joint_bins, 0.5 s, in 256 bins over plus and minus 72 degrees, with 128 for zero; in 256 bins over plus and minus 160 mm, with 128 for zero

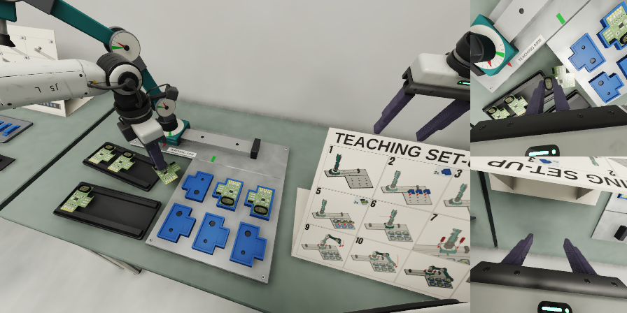R joints 117 77 -104 108 90 -93 54, 443 -423 200, 18 -8 -98, 40 92 0, 78. L joints 98 28 -109 82 -83 76 -4, 533 157 67, 3 2 -100, -83 -55 -3, 20. Torso joints 388. Base. Head -7 49. Camera 147 -10 504, 65 -8 -75, -13 -99 0

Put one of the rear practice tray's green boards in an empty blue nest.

128 128 128 128 128 128 128 154 133 124 123 139 129 124 208 0 128 128 128 128 128 128
